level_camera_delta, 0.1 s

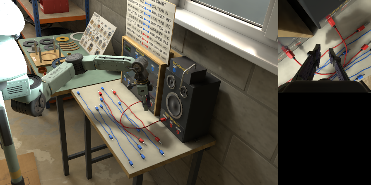R 96 855 1253, 21 98 -2, -13 1 -99, 24. Base. Camera 954, 4 52 85, 100 -7 0

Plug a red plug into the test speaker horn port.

R509505474500519500500 B500500500
